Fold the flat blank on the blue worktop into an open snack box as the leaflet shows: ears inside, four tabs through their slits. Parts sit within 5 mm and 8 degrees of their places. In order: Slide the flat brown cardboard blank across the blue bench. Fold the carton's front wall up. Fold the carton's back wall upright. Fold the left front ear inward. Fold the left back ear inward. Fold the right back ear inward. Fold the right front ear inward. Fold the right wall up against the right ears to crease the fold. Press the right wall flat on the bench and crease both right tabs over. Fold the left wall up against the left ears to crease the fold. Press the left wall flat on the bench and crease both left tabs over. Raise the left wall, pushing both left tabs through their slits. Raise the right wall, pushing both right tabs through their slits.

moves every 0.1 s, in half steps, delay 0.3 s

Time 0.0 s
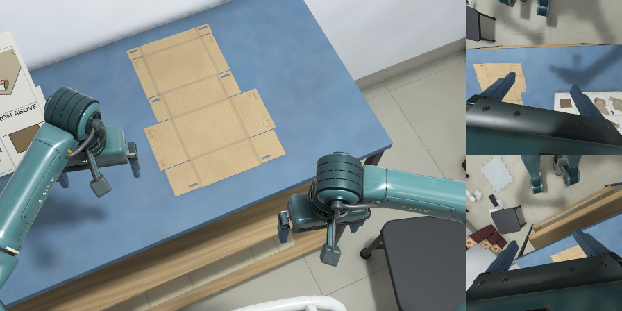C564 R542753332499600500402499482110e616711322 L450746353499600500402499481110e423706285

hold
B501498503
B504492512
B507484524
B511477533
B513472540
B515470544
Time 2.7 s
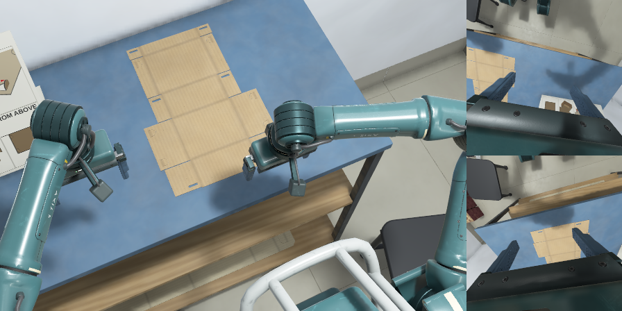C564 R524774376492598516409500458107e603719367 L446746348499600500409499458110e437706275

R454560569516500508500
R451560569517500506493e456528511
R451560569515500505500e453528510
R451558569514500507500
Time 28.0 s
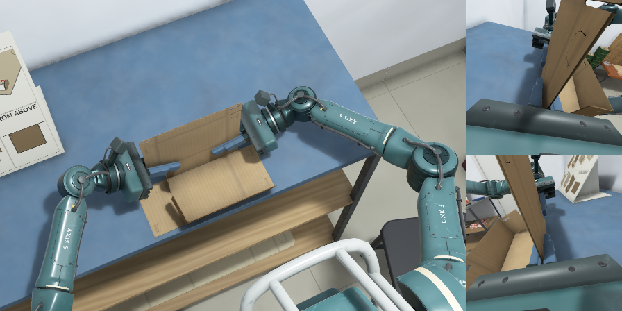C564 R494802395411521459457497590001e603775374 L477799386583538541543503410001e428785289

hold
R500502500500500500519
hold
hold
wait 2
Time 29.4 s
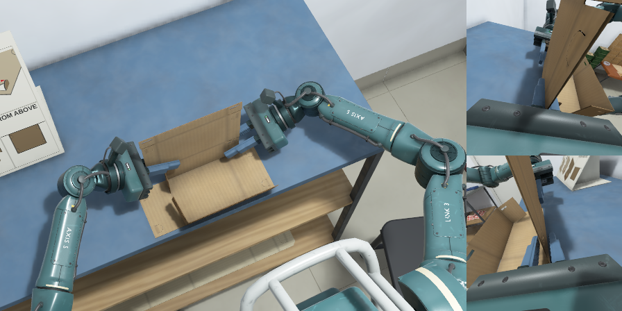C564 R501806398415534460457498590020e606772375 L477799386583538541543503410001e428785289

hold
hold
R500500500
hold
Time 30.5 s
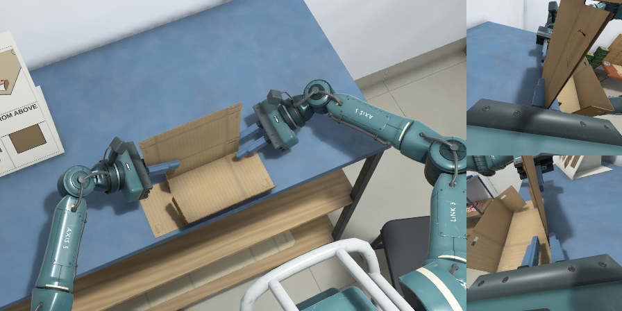C564 R507809398417541461457498590020e611770374 L477799386583538541543503410001e428785289

R489500477e502492501
R489500478
R488502480
R485502481
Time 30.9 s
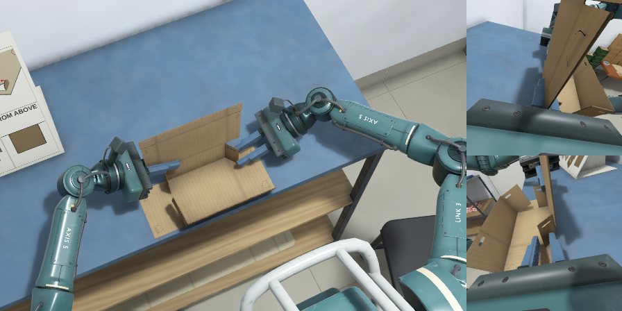C564 R506809393417541461457498590020e613768374 L477799386583538540543502410001e428785289

R480502487
R477500497
R477500506
R479498510
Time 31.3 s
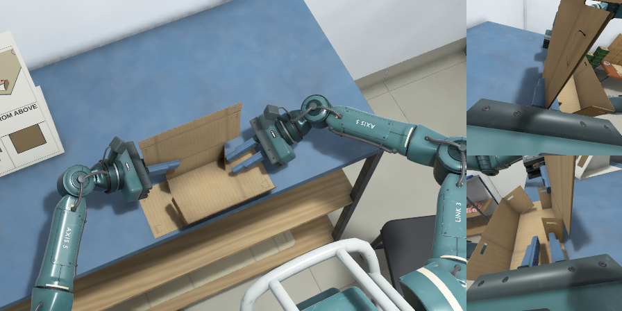C564 R503809389417541461457498590020e612769374 L477799386583539541543503410001e428785289

R487498507
hold
R499500502
hold
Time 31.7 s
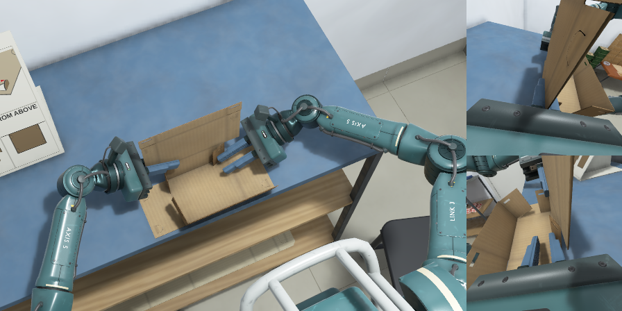C564 R499809390417541461457499590020e608769375 L477799386583538541543503410001e428785289

hold
R517500493
R532500489
R538500506
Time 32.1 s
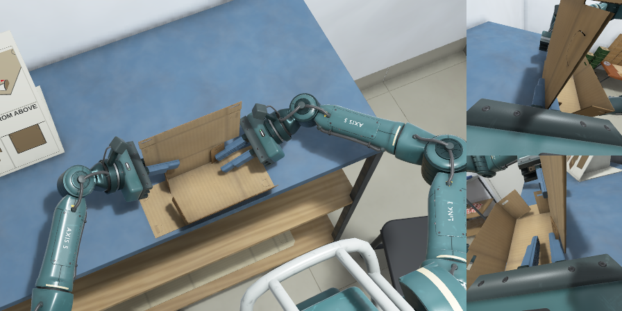C564 R499809390417541461457498590020e608769375 L477799386583538541543503410001e428785289

R536500523500500500508
R549498527498498499500
R566496520496500498518
R580498498499500497500e561486482
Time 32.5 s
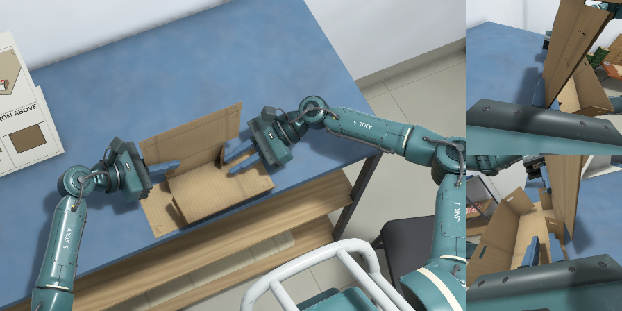C564 R504809390417541461457498590020e613769374 L477799386583538541543503410001e428785289

R585498474499500497505e577482472
R577500454e577482467
R564502440501498498500e573488463
R548502432
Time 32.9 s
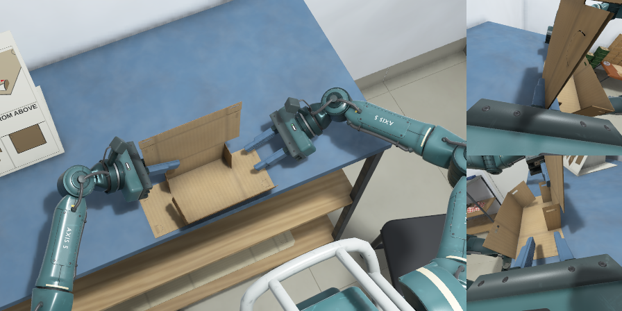C564 R518808393418541461457500590039e622767371 L477799386583538541543503410001e428785289

R536504429
R527504429
R514502433502500501500
R482502452504500502500
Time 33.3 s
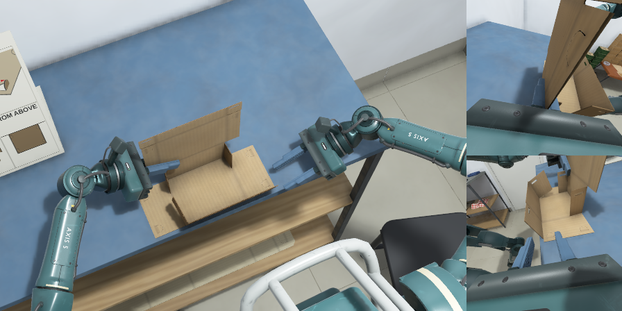C564 R533808379418543461457499590042e641765361 L477799386583538541543503410001e428785289

R454502476505500503500
R452498498505498503500
R464494513505500503500
R471492526505500503500e475496519
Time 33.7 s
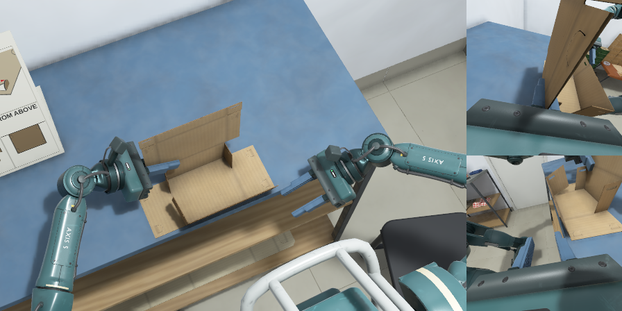C564 R532809366418543462457497590042e643765359 L477799386583538541543503410001e428785289

R470492528509500505500e476498517
R465494525512500506500e473500518
R464498518516500508500
R461496511516500508500
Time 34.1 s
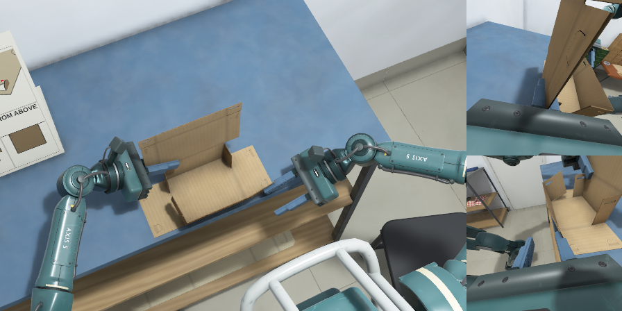C564 R525808369417542463457493590042e639765363 L477799386583539541543503410001e428785289

R459498506514500507500
R458500499512500506500
R460500495511500505486
R464500486507500504500
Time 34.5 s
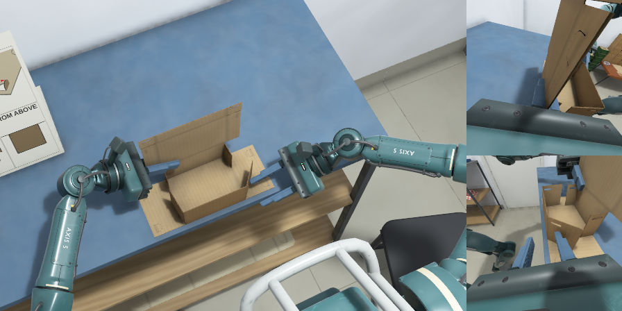C564 R516807373415542468457480588042e631766367 L477799386583538541543503410001e428785289

R470502480504500502476
R480502478
R487502482
R493502487
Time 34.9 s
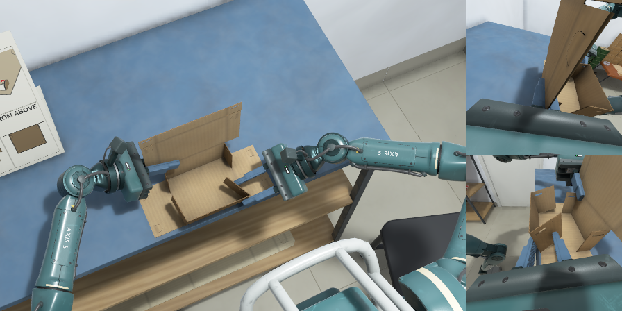C564 R508807371413541471458473587024e626767369 L477799386583538541543503410001e428785289

hold
hold
hold
R504498509498500499513
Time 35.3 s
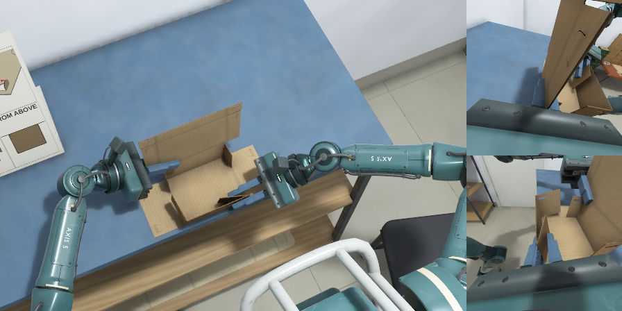C564 R505807368413541471458472586014e625767370 L477799386583538541543503410001e428785289

R510498516498500499528
R516498522
R525498522
R536498518496500498500
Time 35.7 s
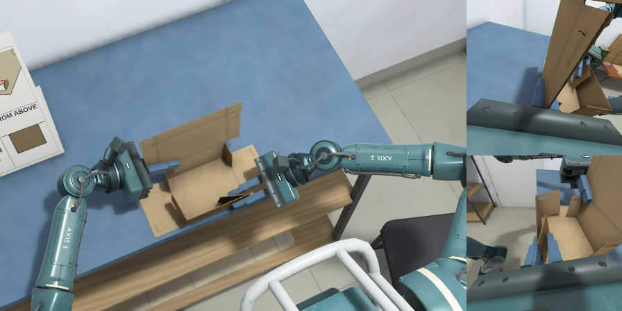C564 R506807370414541471458473587014e625767370 L477799386583538541544503410001e428785289

R543498513491502495500
R540500518486502488500
R534500531482500482500
R526500547480500478500e486474511
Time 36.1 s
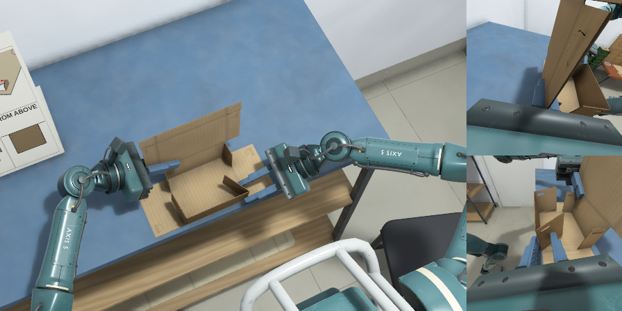C564 R512807373414541470458475587030e629767368 L477799386583538541544503410001e428785289

R520500557480502477489
R520502571492502476500
R521508578503500477483
R516512575507500477500 L500500500504500502500
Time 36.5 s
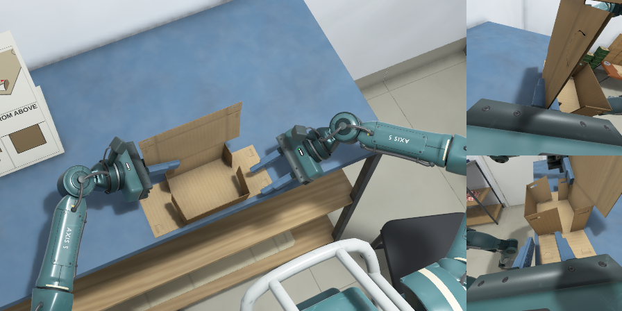C564 R520807383421549464457496590037e628762369 L477799386583538541543503410001e428785289

R510518568508500479492 L501500498505500503500
R504522554508500484500 L499500497505500503500
R500522536505500489500 L501502498505500503500
R498512517505500496500
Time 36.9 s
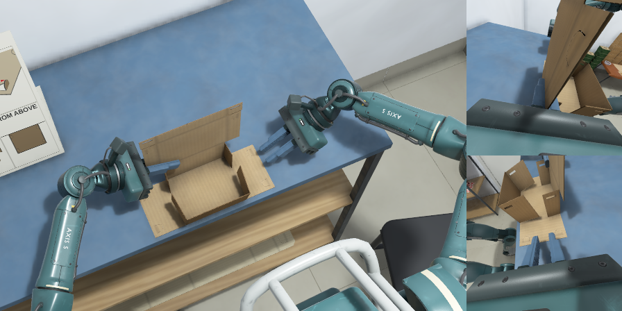C564 R523809399430562466456501590014e620759373 L477799386582538542543505410001e428786289

R499504506
hold
R500500500
hold
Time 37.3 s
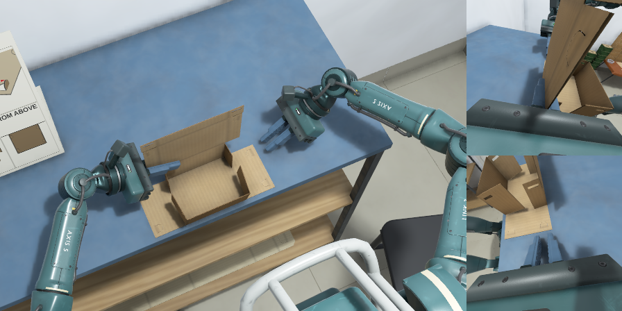C564 R523812404433567467456500590014e616759374 L477799386582538543543507410001e428786288

hold
R495502497 L503484495505500503500
R489504495 L505468489511500505500
R486504493 L505460487514500507500
R486502493 L506464488512500506500
R488502494 L504476493507500504500
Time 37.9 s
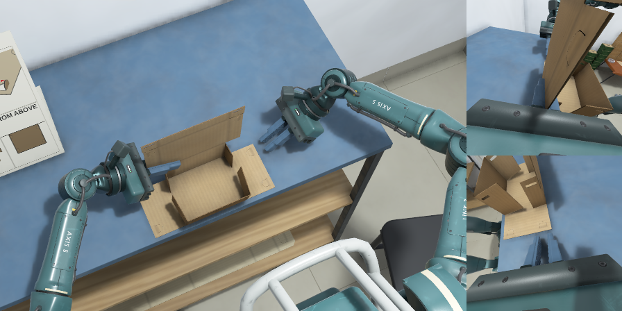C564 R522813404433567468456500590014e615760374 L478796385581538544543512411001e427785286

R488500494500502500500
R485500495
R486498493500500500513 L500502500
R489492486498500504500 L498510504496500498500
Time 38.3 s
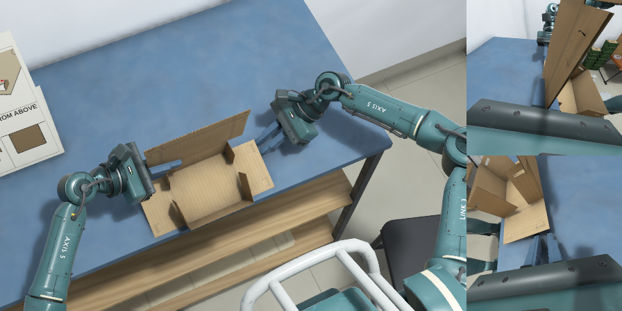C564 R520813402433567468456500590014e614760374 L479791383580538546543518411001e425784284

R491484478496500507523 L496520507493500496500
R493484474495500509500e513492497 L497526510493500496500
R494484472495500509518e513494497 L497528510493500496500
R496484473495500509500 L495526509491498495500
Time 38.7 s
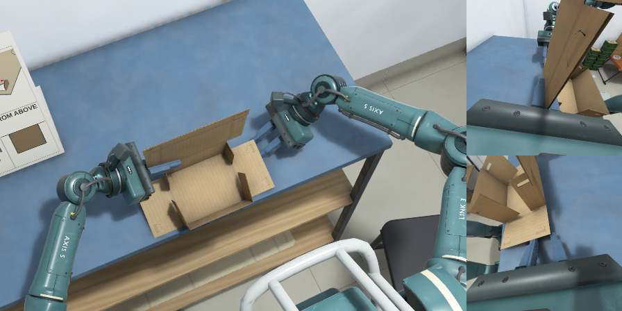C564 R517811399431565467457500590034e615760374 L478793384581538545543515411001e426784285

R496486473495500509517 L496524507493498496500
R491486473495500509500 L497516505496500498500
R486488475495500511509
R478488477494500512500
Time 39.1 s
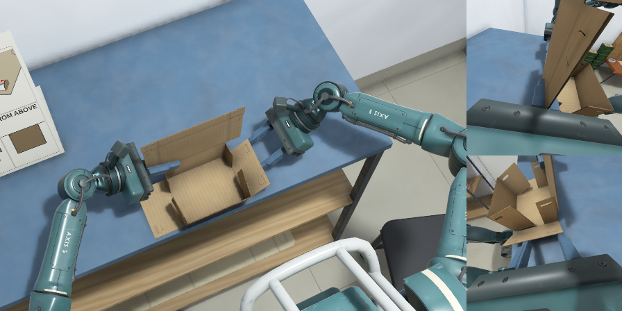C564 R516808393427559465457500590061e618759373 L477798385582538543543508410001e428786287

R474490480495500511500
R475494483496500507500
R478496486
R482498491
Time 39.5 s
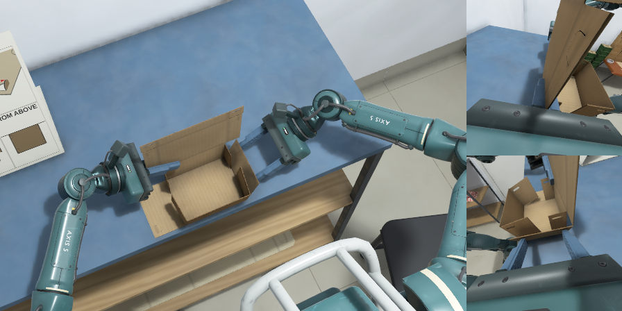C564 R512805388423552463457500590070e619761373 L477799386582538542543508410001e428786288

R485498495
R487498495
R488496494
R488496494
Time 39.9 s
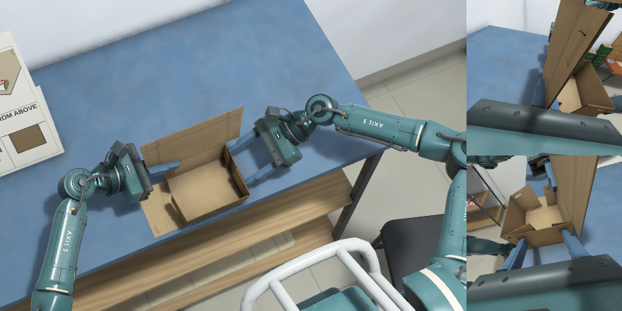C564 R508805386422550463457500590070e617762373 L477799386582538543543508410001e428786288

R488496494
R489498495
hold
hold
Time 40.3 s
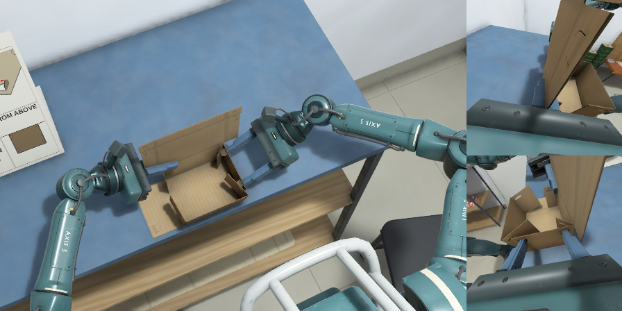C564 R506804385422550463457500590070e616761374 L476799386582538543543508410001e428786287

R496504498
R504508502
R514510507
R527510514
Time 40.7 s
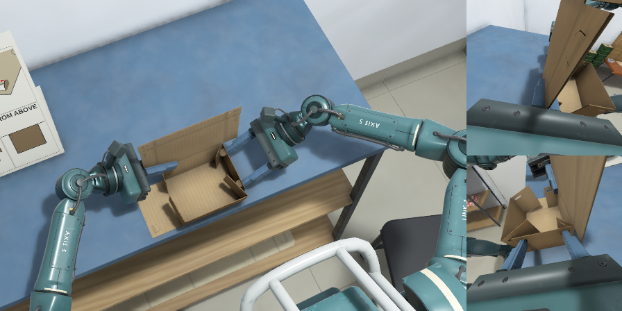C564 R506804385422551463457500590070e616761374 L476799386582538543543508410001e428786287

R534508517501500498500
R537508519502500496500
R537506519504500493500
R537502519503500490500
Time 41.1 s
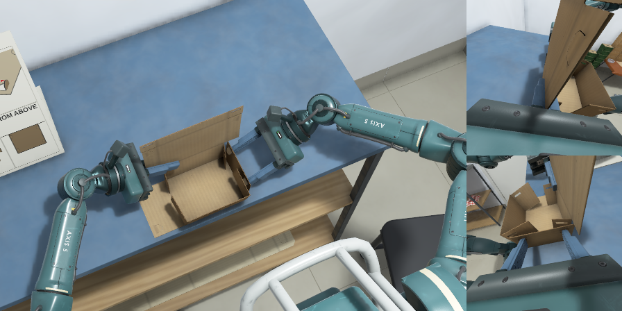C564 R510805387422550463457500590070e618763373 L477799386582538543543508410001e428786288

R536500518504500488500
R530496515505500489493e510474498
R510482507507500486500e500464500
R490468497510500480485
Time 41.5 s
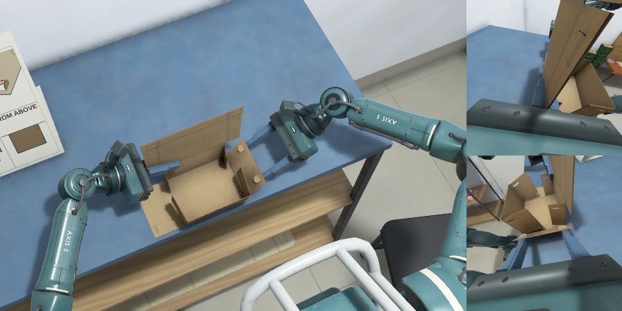C564 R518806391425555464457500590070e622761372 L477799386582538543543508410001e428786288

R479462494511500479500
R475462492512500477487
R467472490512500477500
R463486488511500479490
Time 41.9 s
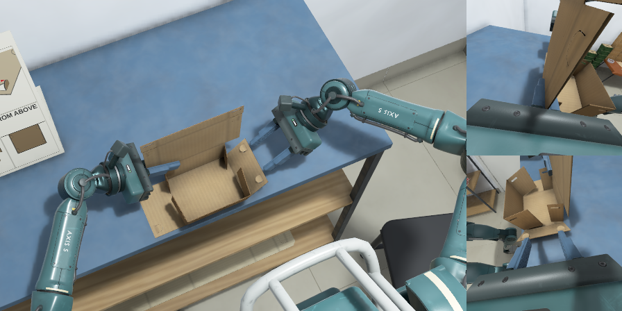C564 R519800392434568468457500590055e620752372 L477799386582538543543508410001e428786288

R472508488507500481500
R485526490507500486500
R496536494506500488500
R505538496506500488500
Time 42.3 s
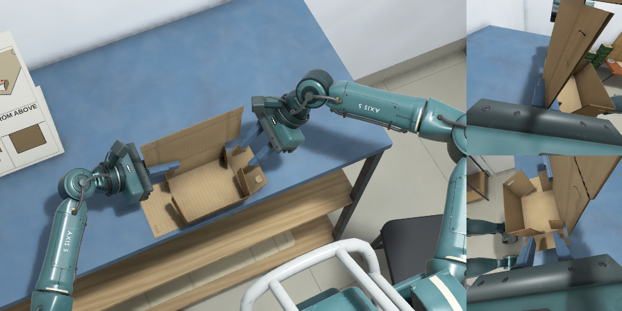C564 R512798389446580474457500590036e610744374 L477799386582538543543508410001e428786288

R509540500507500486500e481492502
R510540503508500484508e479488501
R509538505509500482500
R507534504509500482515
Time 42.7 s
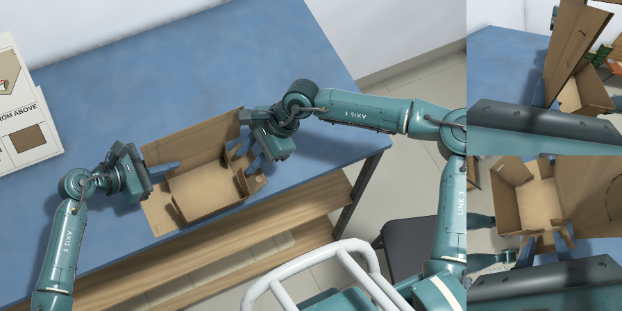C564 R512805388453585477457500590036e607743375 L477799386582538543543508410001e428786288

R505524503507500486500
R502514501505500491517
R503510504
R504508502501500498500
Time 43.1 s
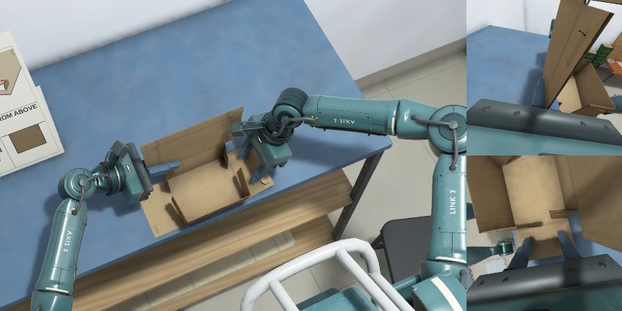C564 R513813389465592483457500590057e601741375 L477799386582538543543508410001e428786288

R502504501501500498500
hold
hold
hold
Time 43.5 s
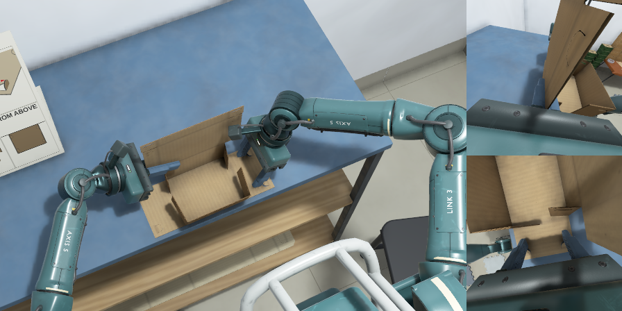C564 R514815389468593484457500590069e600741375 L477799386582538543543508410001e428786288

hold
R506502501501500498500
R512502504502500496500
R513500505
R512498504
R513496505
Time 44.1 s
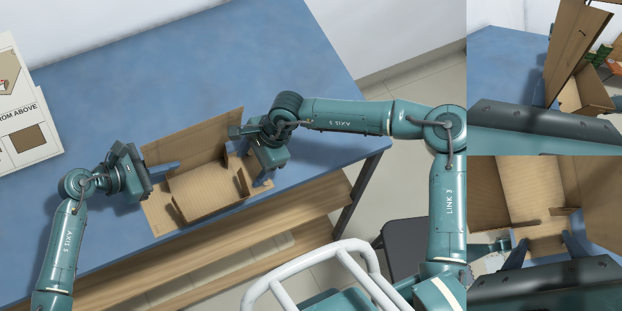C564 R514815389468594485457500590069e600740375 L477799386582538543543508410001e428786288

R513496505
R515500505
R515502505
R512506506
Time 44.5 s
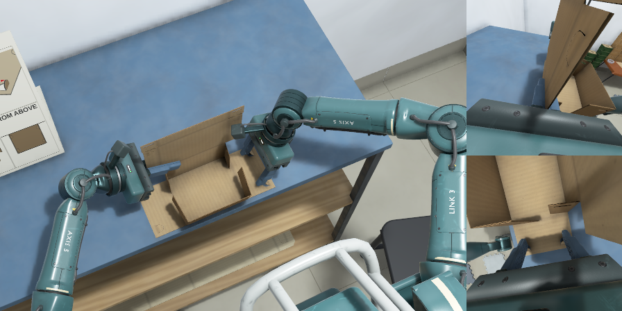C564 R516814390468594485457499590069e602740375 L477799386582538543543508410001e428786288

R509508505
R507510504
R504510502
R502508501
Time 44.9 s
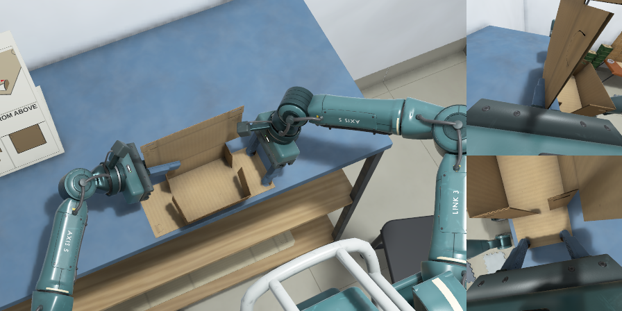C564 R519814391469594485457500590069e604740375 L477799386582538543543508410001e428786288

hold
hold
R500498500
R496488500
R492476498498500504500
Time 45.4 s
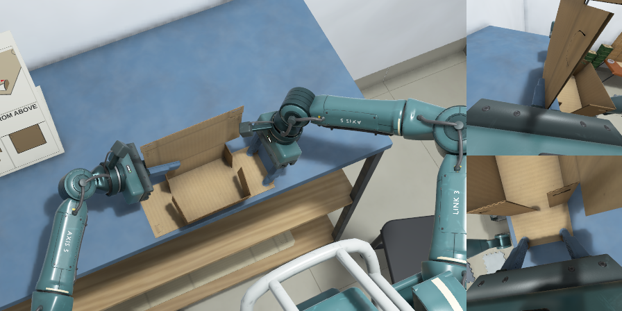C564 R520815391469594485457500590069e605741375 L477799386582538543543508410001e428786288

R490468497496500507500
R495462497493500514500
R496460500490500520493
R490468506486500527500
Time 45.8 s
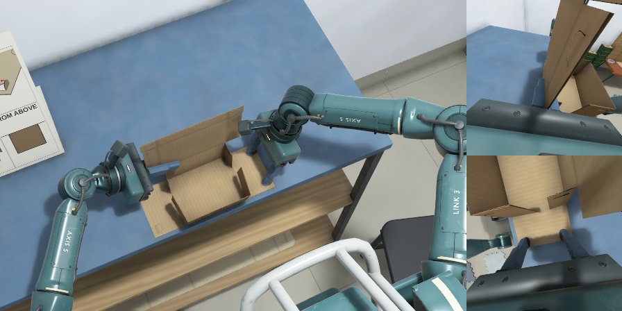C564 R519811391467593484457500590069e605740374 L477799386582538543543508410001e428786288

R482480513484498532485
R478490516483498534500e514538503
R476494517483500534491e507542504
R474496516485502533500
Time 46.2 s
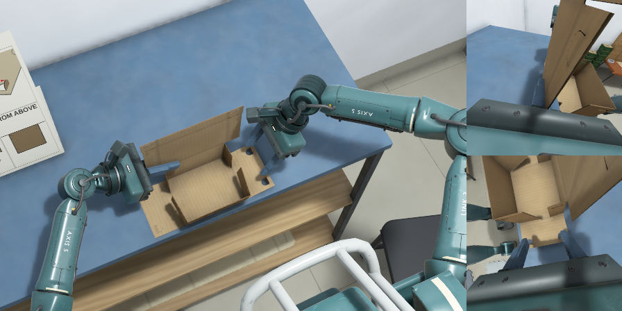C564 R518804392455587478457500590062e610742374 L477799386582538543543508410001e428786288

R476498517485500533491
R478494518483500534500
R478494518483500534491
R476494517483500534500
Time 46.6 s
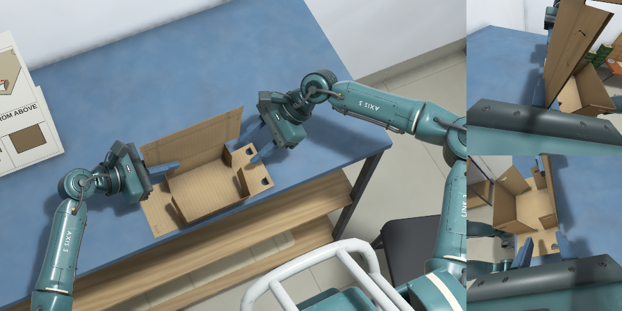C564 R512802396433567468457500590041e612755375 L477799386582538543543508410001e428786288

R478496516485500530500
R488498510492500521500
hold
hold
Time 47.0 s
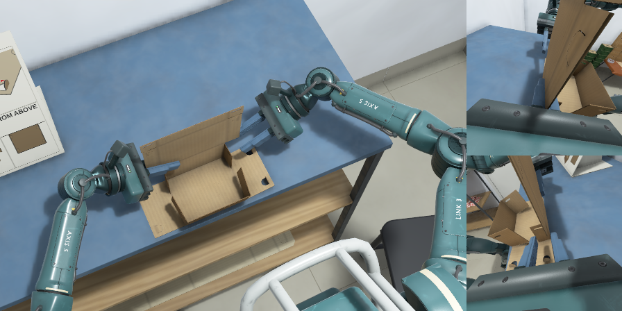C564 R508801399420546461456500590028e610764375 L477799386582538543543508410001e428786288

hold
hold
R493484496
R486468493
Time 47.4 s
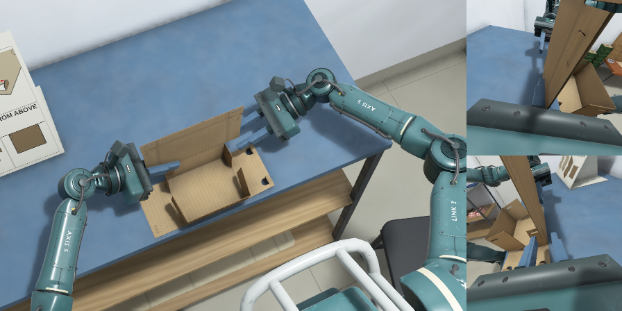C564 R506800401416537459456500590028e609768375 L477799386582538543543508410001e428786288

R477466488501502503500
R471476486501502503495
R466494483505500503500
R464512482507500504500
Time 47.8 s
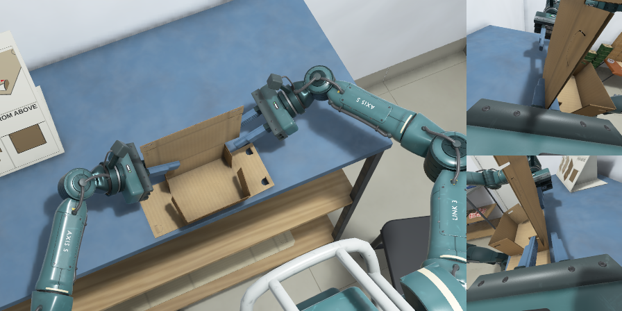C564 R503795399416537460457499590028e608766375 L477799386582538543543508410001e428786288

R466520483507500504500
R471516485507500504500e486504502
R482510491
hold
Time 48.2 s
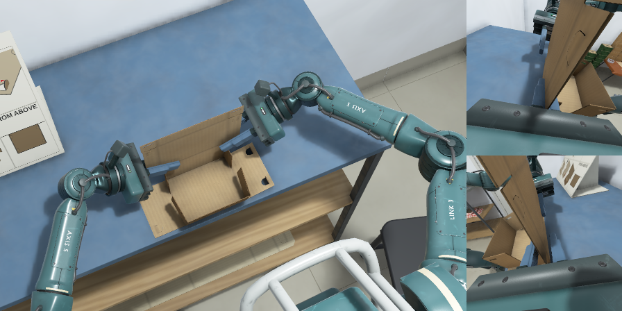C564 R496796395415537462457494590023e605767376 L477799386582538543543508410001e428786288

hold
R502500501500500500477
hold
R500500500
hold
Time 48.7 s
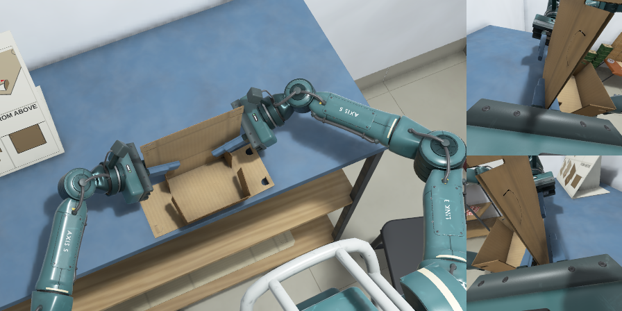C564 R494798394415536463457492590023e604767376 L477799386582538543543508410001e428786288

hold
hold
hold
hold
